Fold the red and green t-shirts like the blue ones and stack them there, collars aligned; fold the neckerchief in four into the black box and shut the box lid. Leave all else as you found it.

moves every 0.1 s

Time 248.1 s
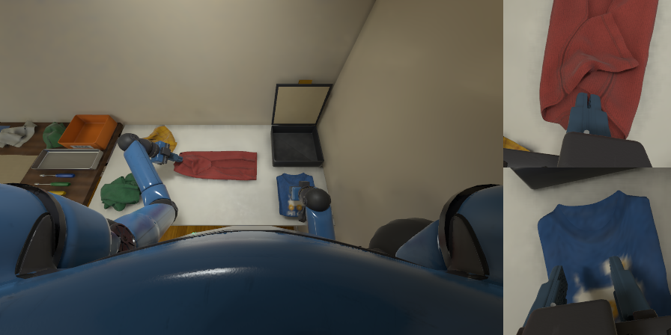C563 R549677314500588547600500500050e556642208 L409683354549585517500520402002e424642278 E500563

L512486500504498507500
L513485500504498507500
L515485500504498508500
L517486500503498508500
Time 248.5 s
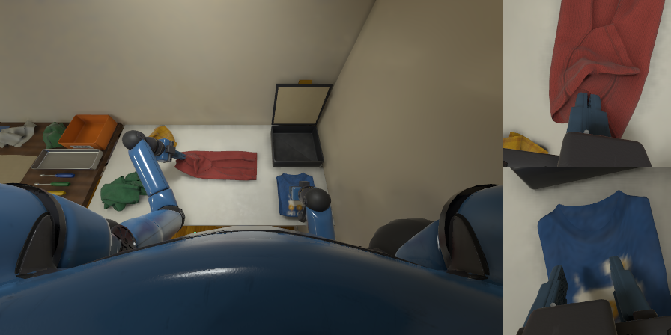C563 R549677314500588547600500500050e556642208 L415676354538589523500525403002e430645273 E500563

L518486500503498508500
L519486500503498508500
L520487500503498508500
L522488500503497508500
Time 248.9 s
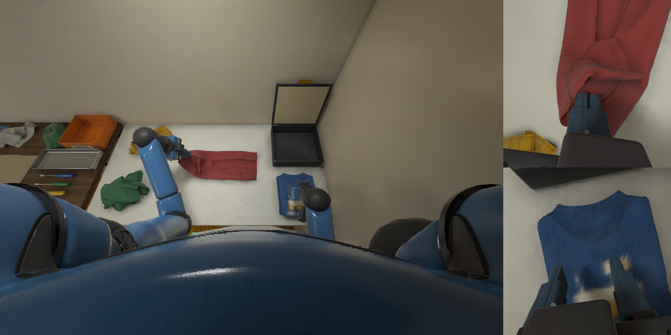C563 R549677314500588547600500500050e556642208 L423670354525592528499529404002e435647269 E500563

L523489500503497508500
L524490500502497509500
L525490500502497509500
L525492500502497508500
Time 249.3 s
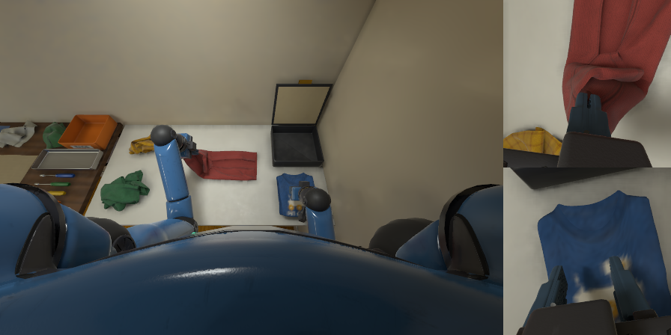C563 R549677314500588547600500500050e556642208 L434665354511594533500533406002e441648266 E500563

L526493500501497508500
L526494500501497509500
L527495500501497509500
L527497500500497509500
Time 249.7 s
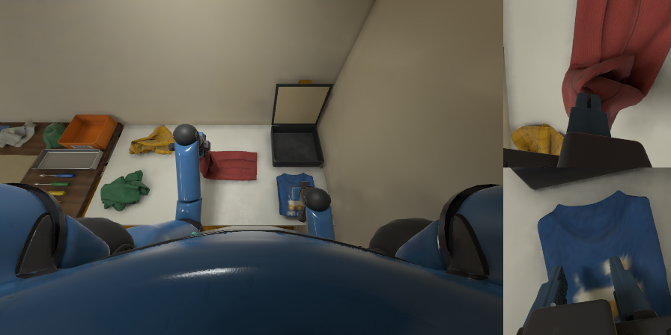C563 R549677314500588547600500500050e556642208 L446663354496594534500534406002e445648265 E500563

L527498501500497508500
L526500500499497508500
L526501500499497509500
L526502500499497509500
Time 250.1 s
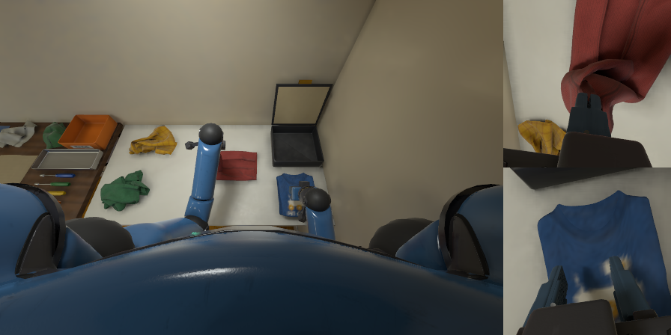C563 R549677314500588547600500500050e556642208 L457663355482593533500533406002e450647268 E500563

L525503500499497508500
L524504500498497508500
L523505500498497509500
L522507500497498509500
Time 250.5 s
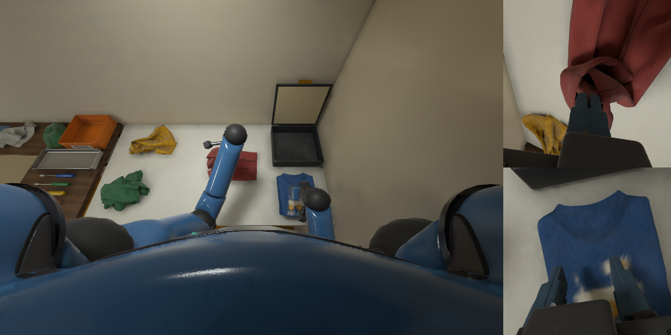C563 R549677314500588547600500500050e556642208 L467664355470591530500531405002e457646272 E500563

L521508500497498508500
L519509500497498508500
L518510500497498508500
L517510500497497508500
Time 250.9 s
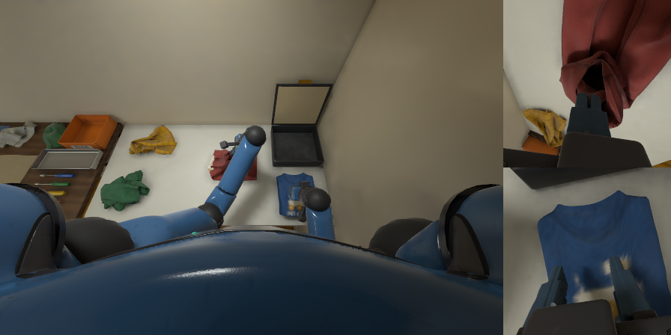C563 R549677314500588547600500500050e556642208 L477669355456586524499526403002e463643276 E500563

L515511499497498508500
L514512500496499507500
L513512500496498507500
L511512500496498507500
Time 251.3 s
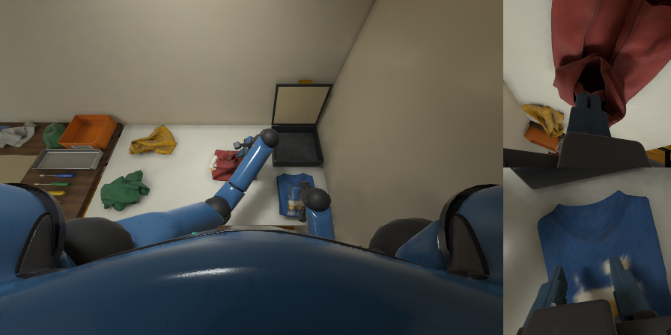C563 R549677314500588547600500500050e556642208 L483674355445581517500520402002e470639281 E500563

L510512500496499507500
L508512500496499507500
L507512500496499507500
L506512500496499506500
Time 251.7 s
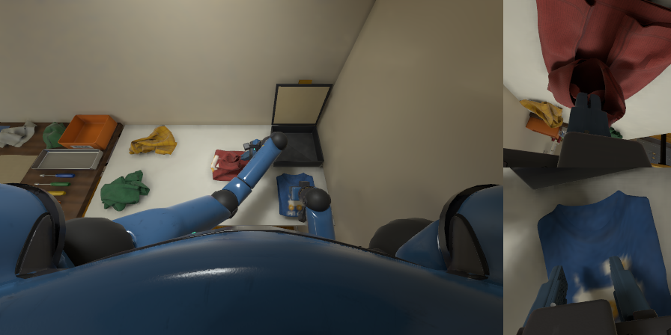C563 R549677314500588547600500500050e556642208 L487680355435575511500514401002e476635286 E500563

L505511500496499505500
L504511500496500505500
L504511500496500506500
L503511500496500505500
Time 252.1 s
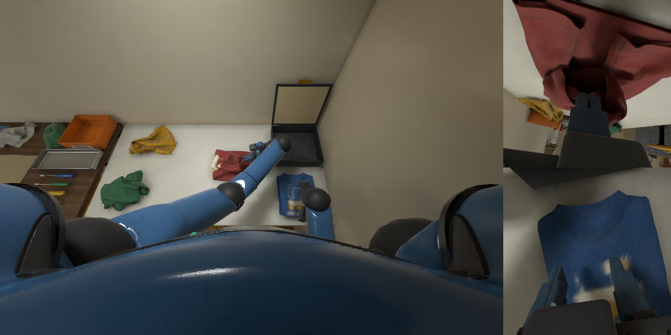C563 R549677314500588547600500500050e556642208 L489685355428569506499508400002e481630291 E500563

L502510500496500504500
L501509500495500504500
L500507500495500504500
L500504499
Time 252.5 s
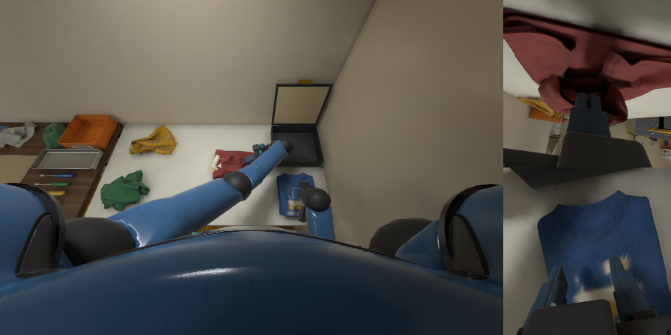C563 R549677314500588547600500500050e556642208 L489689355424565501499501400002e487622297 E500563

hold
hold
hold
hold
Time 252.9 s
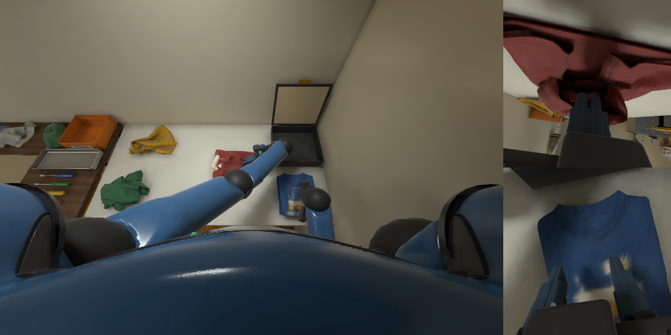C563 R549677314500588547600500500050e556642208 L489689355424565501499500400002e487621297 E500563

L499498501
L498495501502500499500
L497492500504500496500
L495489499505501495500
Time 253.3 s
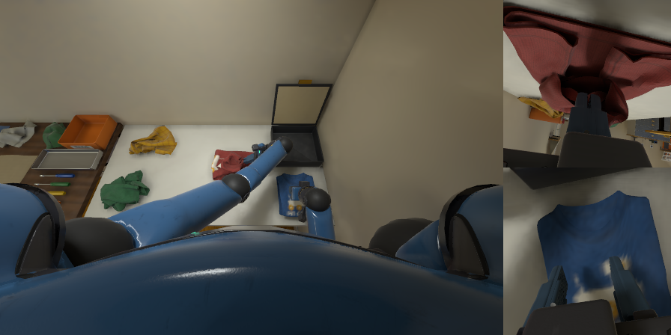C563 R549678313500588547600500500050e556642208 L489687355426567503499504400002e483626293 E500563

L493485499506501494500
L492482500507501492500
L491480500508501491500
L490479500509501491500
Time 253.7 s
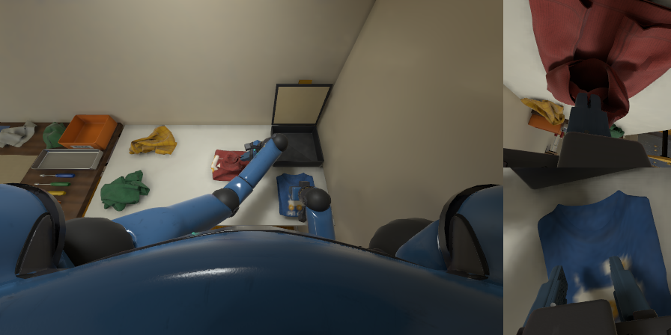C563 R549677314500588547600500500050e556642208 L485680355435575512499514401002e475636285 E500563

L489479500509502491500
L489480500508502490500
L489481500508502490500
L488481500507502490500
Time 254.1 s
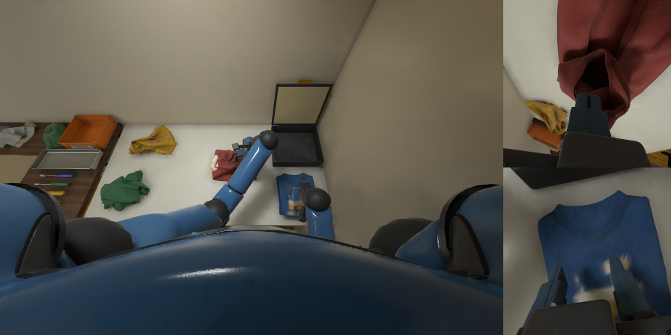C563 R549677314500588547600500500050e556642208 L481671355447582524499527404002e467642277 E500563

L488483500506502491500
L488486500505502492500
L488488500504503492500
L486489501503503491500
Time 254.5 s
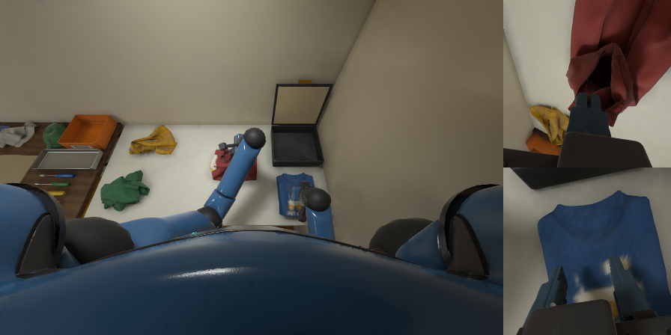C563 R549677314500588547600500500050e556642208 L475664355460586532499535406002e461645273 E500563

L484490500502503491500
L481490500503504491500
L479491500503504490500
L478491501502504490500
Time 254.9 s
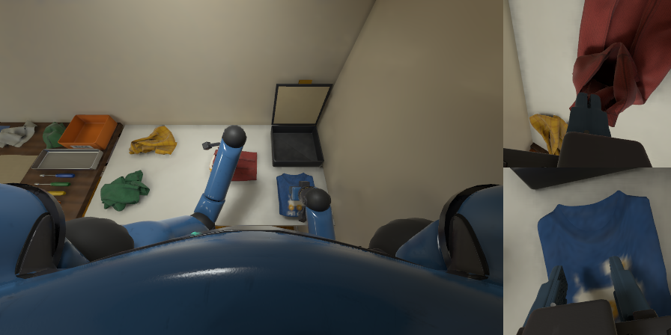C563 R549677314500588547600500500050e556642208 L468660355473589537499538408002e454647269 E500563

L478491500502504490500
L478491500503505490500
L478491500503505491500
L479492500502504492500
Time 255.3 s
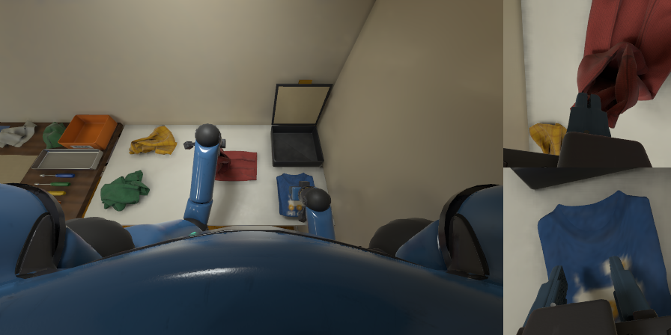C563 R549677314500588547600500500050e556642208 L457656355492590542499542409002e449648265 E500563

L480493500502503492500
L482494500502503492500
L484495500502503494500
L487496500501503495500
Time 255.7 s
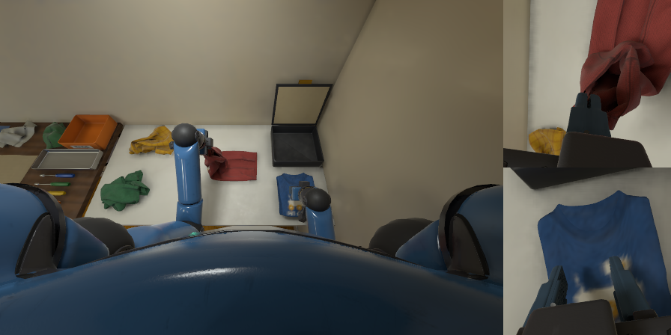C563 R549677314500588547600500500050e556642208 L449653355504589545500545411002e445648264 E500563

L491497500
L495498500501501498500
L498499500
L499500500
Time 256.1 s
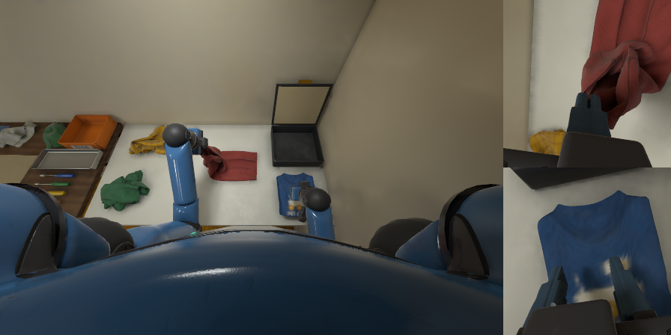C563 R549677314500588547600500500050e556642208 L447653355509589545499546411002e444648264 E500563

hold
hold
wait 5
L498500500500500499500
L496501500499501498500
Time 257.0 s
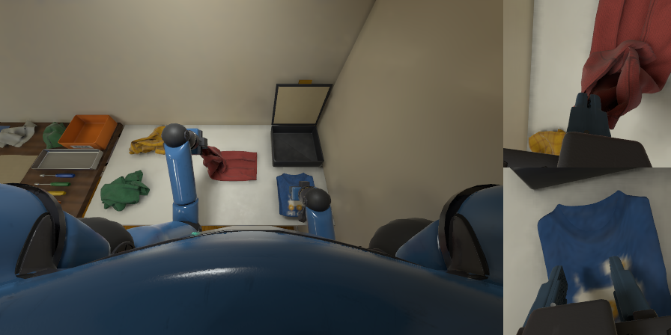C563 R549677314500588547600500500050e556642208 L446653355510589545500545411002e444648264 E500563

L492503500499502497500
L489504500499502496500
L486506500498502496500
L484507500498503495500
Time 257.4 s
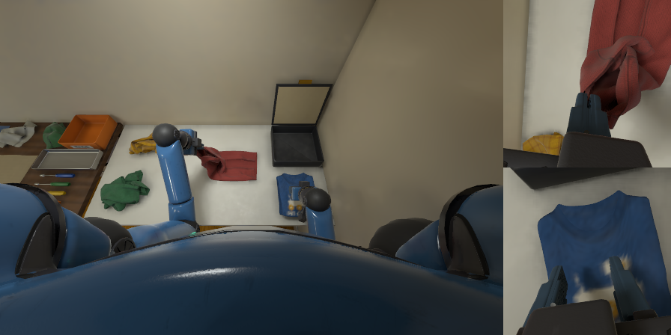C563 R549677314500588547600500500050e556642208 L441655355516589542499543410002e442648265 E500563

L482508500498503494500
L480509500498503493500
L479510500497504493500
L478511499497504492500
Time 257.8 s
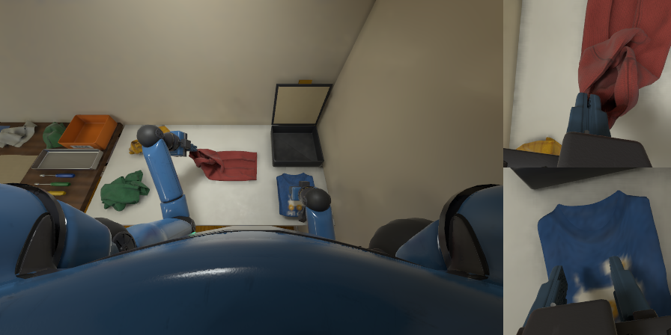C563 R549677314500588547600500500050e556642208 L432660355529588538499540408002e438648267 E500563

L478511500497503492500
L479511500496503493500
L480512500496503493500
L481512500497502493500
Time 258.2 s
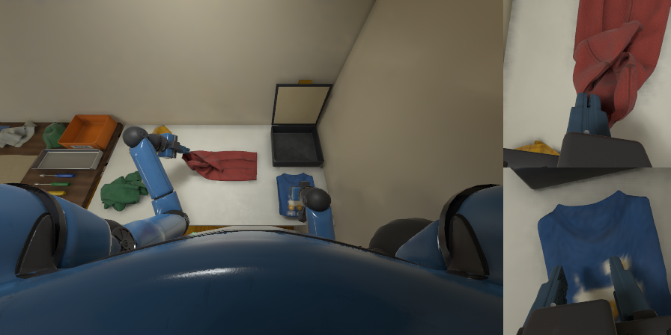C563 R549677314500588547600500500050e556642208 L423665355541586531499535406002e433646270 E500563

L483512500496502494500
L485512500496501494500
L487513499496501494500
L488514499496501495500
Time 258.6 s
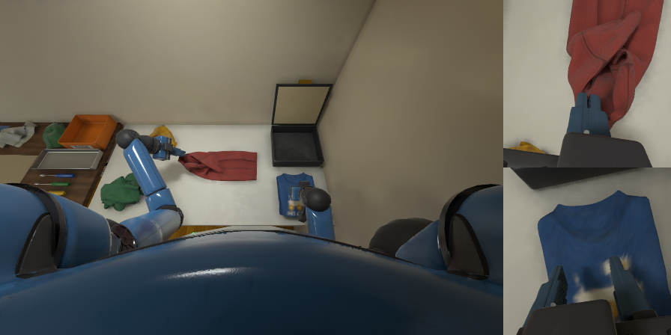C563 R549677314500588547600500500050e556642208 L416671355549583525500529404002e428644274 E500563

L488516500495501495500
L488518500494500494500
L488520499494500494500
L488521500494501494500
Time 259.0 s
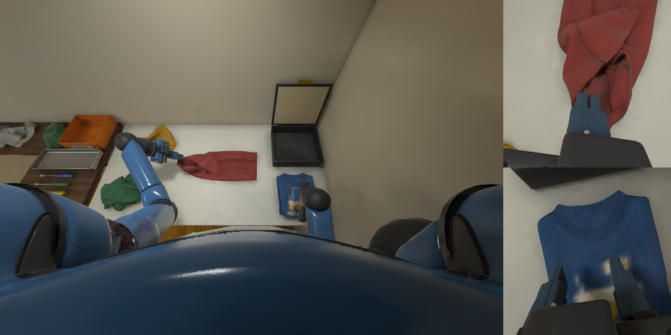C563 R549677314500588547600500500050e556642208 L411679355557580518501520402002e423642278 E500563

L488521500493501494500
L489521500493501495500
L489521500493501495500
L490520499494501495500
